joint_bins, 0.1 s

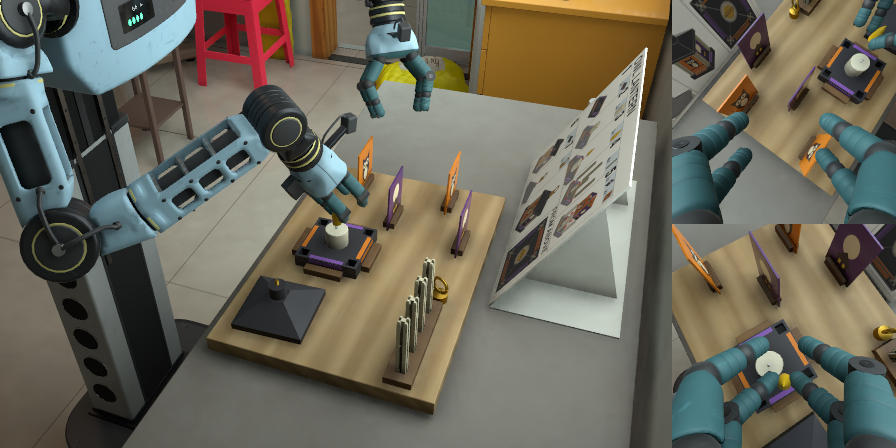R joints 13 19 -39 118 -149 84 -102, 410 -7 138, 25 44 -86, 87 -50 0, 24, tips 19 -20 131, 19 20 131, -19 12 132, -19 -12 132. L joints 9 59 -18 126 -112 73 -105, 430 202 198, 28 -41 -87, -82 -57 0, 60, tips 19 38 131, 19 -38 131, -19 -38 131, -19 38 131. Torso joints 757. Base. Camera 736 -826 798, -30 72 -62, 93 36 -3

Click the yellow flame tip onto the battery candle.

128 127 126 126 126 126 128 55 128 128 128 128 128 128 128 128 128 128 128 128 128 128 128 128 128 128 128 138 128 128 128 128 128 128 128 128 128 128 128 128 128 128 128 128
